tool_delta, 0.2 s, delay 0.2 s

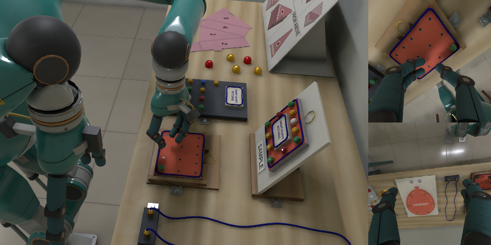R -132 479 365, 0 100 0, 15 0 99, 126, tips 0 -75 146, 12 74 147, -12 74 147. L -9 685 691, 0 100 -1, -78 0 -63, 21, tips 0 21 148, 12 -17 146, -12 -17 147. Base. Camera 744, 2 68 74, 100 -3 0

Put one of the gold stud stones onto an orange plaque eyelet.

R500500501500500500500 L428436499500499500496t500497498i500499500m500500500 B500500500
